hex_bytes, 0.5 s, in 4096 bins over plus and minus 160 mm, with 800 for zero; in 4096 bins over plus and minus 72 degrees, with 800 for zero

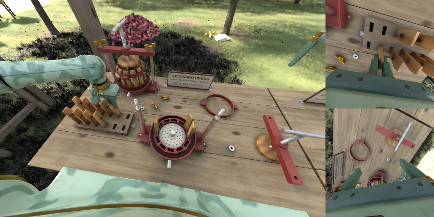R 441 198 270, 0 100 0, 43 0 -90, 110. L -246 436 342, 0 100 0, -99 0 15, 11. Base. Head 9 54. Camera 1370, 0 81 59, 100 0 0

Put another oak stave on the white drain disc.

80080080080080080000081E5814F77FD7FA78EFFB800800800800800
